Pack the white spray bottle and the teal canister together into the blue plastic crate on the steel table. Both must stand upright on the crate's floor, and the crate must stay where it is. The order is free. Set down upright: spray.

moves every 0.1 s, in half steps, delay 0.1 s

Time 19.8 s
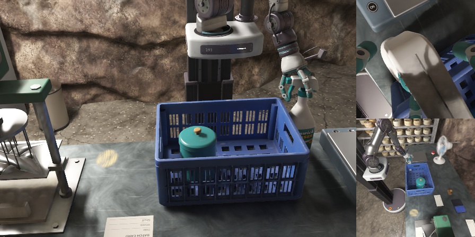C532 R592631486532585458418502442085t500450623i542524623m458524623e562528525

Rm504498500
Rt500505500m504498500
Ri496498500m504498500
Ri496498500m504498500
Rt500496500i496498500m504498500
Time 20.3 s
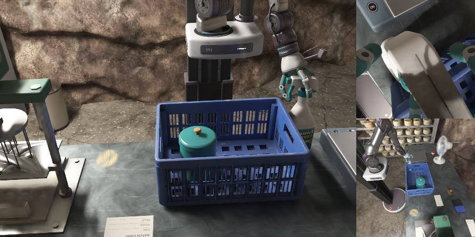C532 R592631486532585458418502442074t500456623i538522623m462522623e562528525

Rt500496500i496498500m504498500
Ri496498500m504498500
Ri496497500m504498500
Ri496497500m504497500
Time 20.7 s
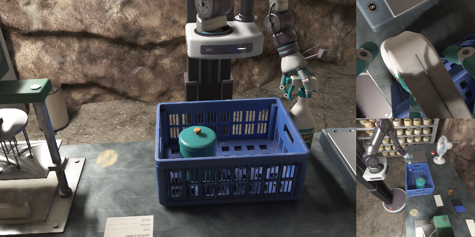C532 R592631486532585458418502442069t500452623i533519623m467519623e562528525

Ri496497500m504497500
Ri496497500m504497500
Ri495497500m505497500
Ri495497500m505497500
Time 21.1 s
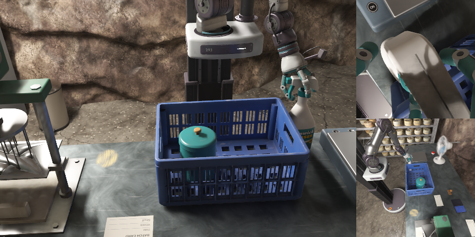C532 R592631486532585458418502442062t500452623i528516623m472516623e562528525

Ri495497500m505497500
Ri495497500m505497500
Ri495497500m505497500
Ri495497500m505497500
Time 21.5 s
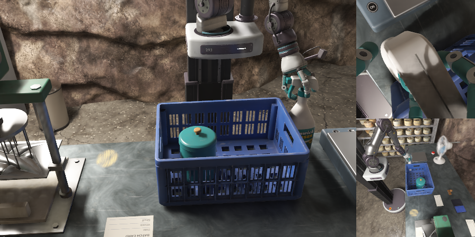C532 R592631486532585458418502442054t500452623i523513623m477514623e562528525

Ri500500499m505497500
Rt500502500i498499499m502499499
Rt500507500i494496498m507496497
Rt500513499i487492495m513493494
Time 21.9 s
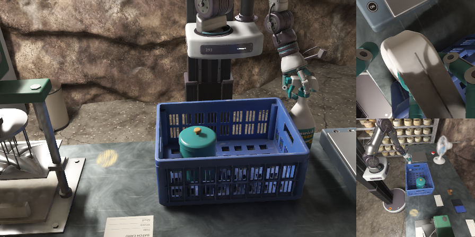C532 R592631486532585458418502442048t500454623i520511622m480512623e562528525

Rt500517498i482490491m519489490
hold
Rt500513497i483490492m519489491
hold
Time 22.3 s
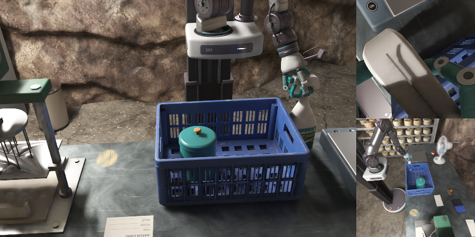C532 R592631486532585458418502442027t500468622i511506619m487507620e562528525

hold
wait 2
R500490500
R500480500
R500468502
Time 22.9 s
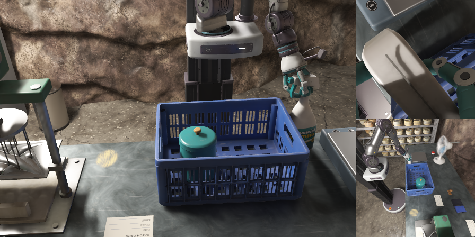C532 R592630486531585458419502442025t500468622i510506620m488507621e561528526

R498460504
R496458504
R496464504
R498478502
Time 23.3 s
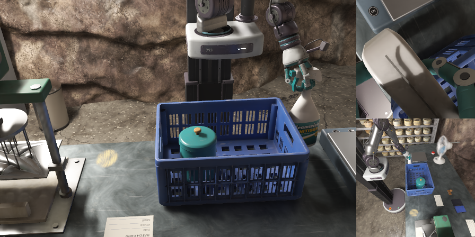C532 R592623486532585458418502442025t500468622i510506621m488507621e558523531

hold
hold
hold
hold
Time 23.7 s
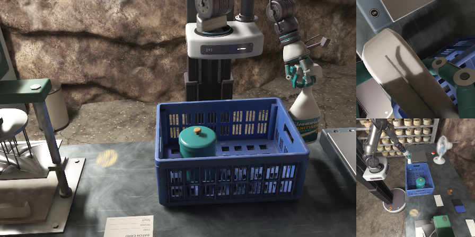C532 R593622486532585458419502442025t500468622i510506621m488507621e558522531

Rt500509498i486491491
R496494504
hold
R496494504
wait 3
R496472502
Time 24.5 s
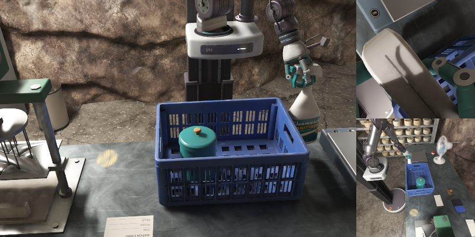C532 R593622486532585458419502442025t500468622i510506621m488507621e558522531

R496446502
R496420502i486491491m516490490
R496402502
R498390502502500500500
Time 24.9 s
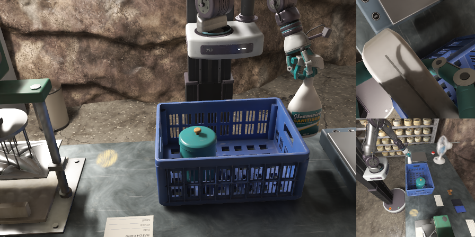C532 R592609486532585458419502442025t500468622i510506621m488507621e551515540

R496386500
R483388493502504502500
R469398484502508502500
R442422470504516502500i486491490m515490490
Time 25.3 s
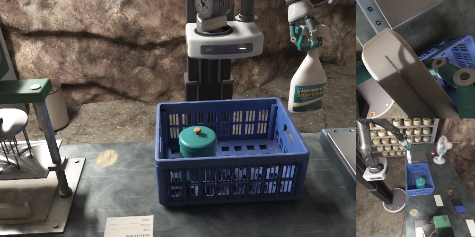C532 R590586485530586459417502444025t500468622i510506621m489507621e542509550

R419450455502524502500i486490490m515490490
R404476448502528502500i486490490m515490490
R398492445502530500500i486490490m515490490
R396504445502532500500i486490490m515490490
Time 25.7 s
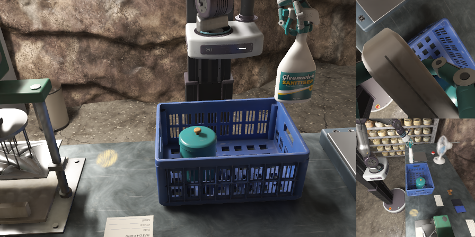C532 R574578476521587456409502459024t500468622i510506621m489506621e538509549

R398510447502530500500t500509498i486490490
R405532452502526500500i486490490
R417556460500522500500i486490490m515490489
R440582474500516500500i486490490m515490489
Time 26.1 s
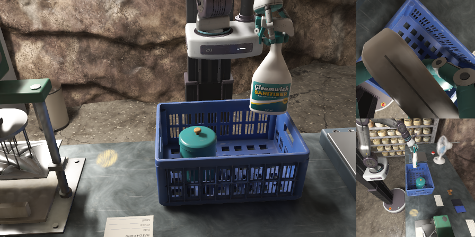C532 R555583465511588454402501479025t500468622i510506621m489506621e536511542

R463598489500508500500i486490490m515490489
R482604499i486490490m515490490
R492604503i486490490m515490489
R496600506i486489490m515490489
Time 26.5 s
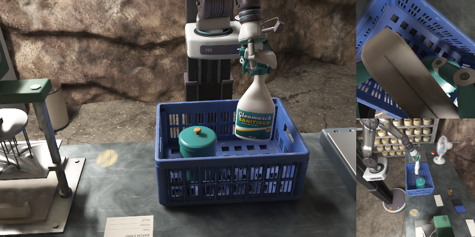C532 R549605462508588453401501484025t500468622i510506621m489506621e537517529

R498592506i486489490m515490489
R498570506i486489490m515490489
R498548506i486489490m515490489
R496532506i486489490m515490489
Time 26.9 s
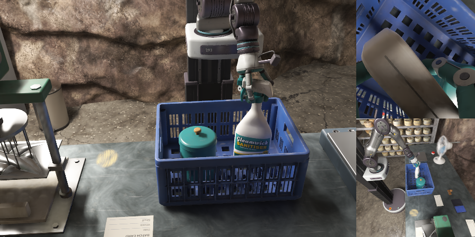C532 R549623462508588453401501484024t500468622i510506621m489506621e538525519

R498522506i486489490m515489489
R498508504i486489490m515489489
Ri486489489m515489489
Ri487489490m514489490
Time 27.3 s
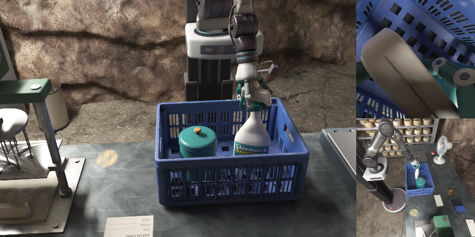C532 R549628462508588453401501484024t500467622i510506620m489506621e539527517

Ri487489490m514489490
R498502502t500507499i490491493m511492493
Rt500502500i496497498m504497498
Rt500499500i501500500m499501500
Rt500497500i503501500m497502500
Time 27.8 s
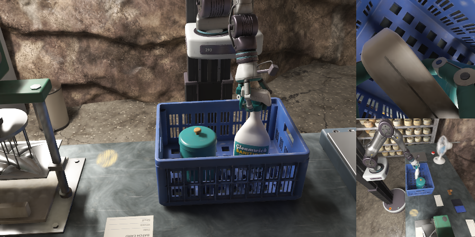C532 R549628462508588453401501484025t500467623i511506621m489506621e539527516

Rt500495500i504502500m496503500
Rt500482500i525514501m475515501
Rt500466499i540523500m459524499
Rt500469499i544526497m454527496
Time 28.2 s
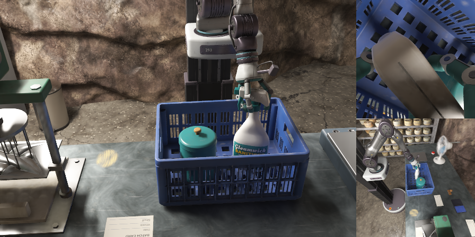C532 R549628462508588453401501484068t500449623i531518623m469518624e539528516

Rt500485500i526515499m475515499
Rt500500501i509505500m492504500
Rt500506501
Ri497498501m503498501
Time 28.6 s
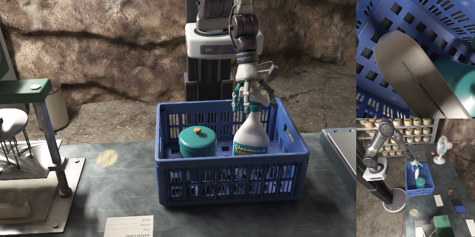C532 R549628462508588453401501484115t500436624i555532623m444532622e539528516

R498496502t500499500i501501501m499501501
R496484506
R495470510
R495456516
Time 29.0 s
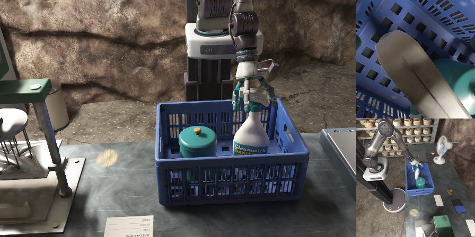C532 R549626463508588453401501484117t500435624i557533623m443533623e539527517

R493444521
R492428527
R490416533
R490416535
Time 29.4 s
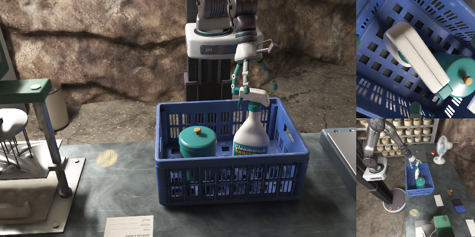C532 R548612468508588453401501484118t500435624i557533623m443533623e537518527

R490426535
R492444527
R493462517
R494480506
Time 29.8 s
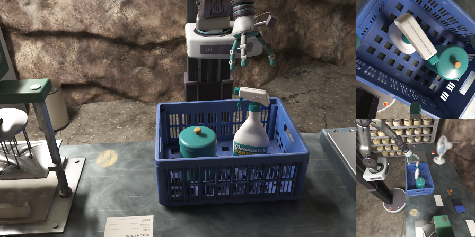C532 R547597475508588453401501484118t500435624i557533623m443533623e534510544

R496494500
hold
hold
hold
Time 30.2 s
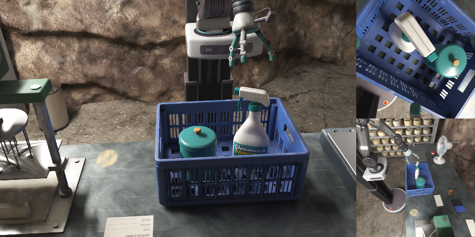C532 R547596475508588453401501484118t500435624i557533623m443533623e534510545

hold
hold
hold
hold
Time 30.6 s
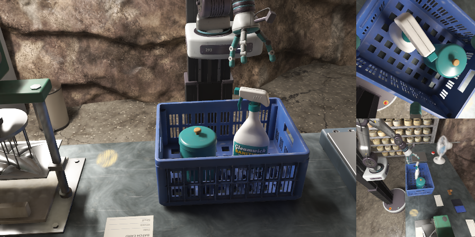C532 R547596475508588453401501484118t500435624i557533623m443533623e534510545

hold
hold
hold
hold
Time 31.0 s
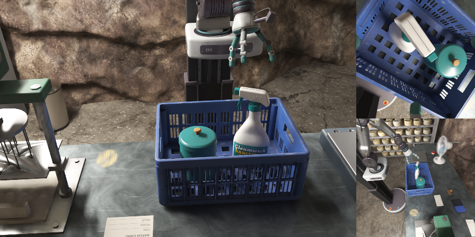C532 R547597475508588453401501484118t500435624i557533623m443533623e534510545

done
